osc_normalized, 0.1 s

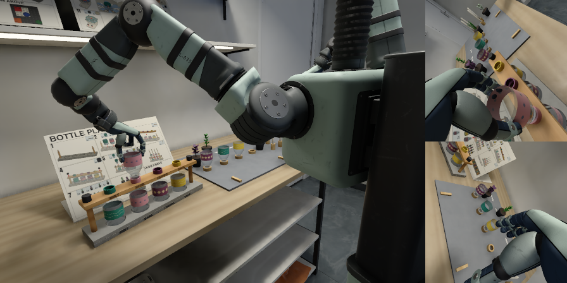R 388 -236 1133, 1 0 -100, 64 76 1, 81, tips 13 -10 103, 18 89 104, 3 90 105, -11 90 102. L 396 451 1005, 2 1 -100, -44 90 0, 49, tips 13 -8 105, 20 -70 105, 5 -70 105, -8 -31 53. Base. Camera -284 471 1218, 88 -38 -28, -41 -91 -5

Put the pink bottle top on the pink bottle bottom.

[0.000, 0.000, 0.000, 0.000, 0.000, 0.000, -1.00, 0.000, 0.000, 0.000, 0.000, 0.000, 0.000, 0.000, 0.000, 0.000, 0.000, 0.000, 0.000, -0.003, 0.001, -0.001, 0.005, 0.002, 0.006, -0.26, 0.000, 0.000, 0.000, 0.000, 0.000, 0.000, 0.000, 0.000, 0.000, 0.000, 0.000, 0.000, 0.000, 0.000, 0.000]
